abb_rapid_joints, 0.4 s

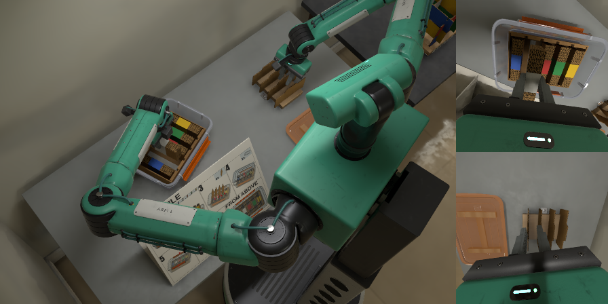R joints 84 76 -122 125 64 -52 -32, 392 -351 161, 8 13 -99, 100 -2 7, 20. L joints 77 25 -104 91 -101 70 -104, 572 77 161, -2 -2 -100, 12 -99 2, 26. Torso joints 801. Base. Camera -10 584 1749, 22 -35 -91, -80 -60 3
T_ROB_R: MoveAbsJ [83.6,75.8,-122.0,125.3,64.4,-52.2,-32.1], vmax, fine, tool0;
T_ROB_R: g_MoveTo 20.3;
T_ROB_L: MoveAbsJ [77.4,25.1,-104.1,90.9,-101.0,70.2,-104.1], vmax, fine, tool0;
T_ROB_L: g_MoveTo 25.9;
Set_torso [800.7];
Set_base [0.0,0.0,0.0];

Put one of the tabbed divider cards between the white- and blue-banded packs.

T_ROB_R: MoveAbsJ [79.7,73.1,-122.6,122.6,61.2,-56.3,-18.3], vmax, fine, tool0;
T_ROB_L: MoveAbsJ [77.4,25.3,-104.6,91.0,-102.1,70.3,-102.6], vmax, fine, tool0;
T_ROB_L: g_MoveTo 0.1;
Set_base [0.0,0.1,0.0];
